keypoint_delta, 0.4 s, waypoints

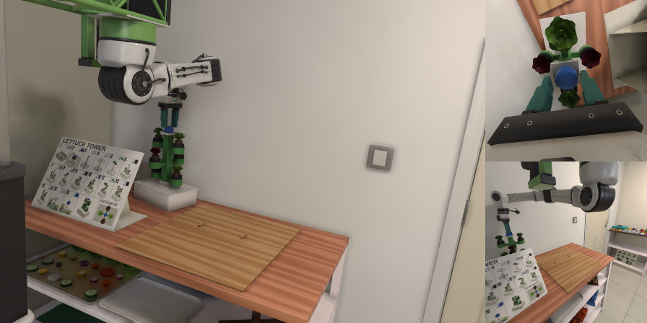R -296 223 1624, 0 100 0, -58 0 -82, 50. Base. Camera 570, 2 21 98, 100 -10 0

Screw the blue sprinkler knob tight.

R482464464506501530496501466 B500500500
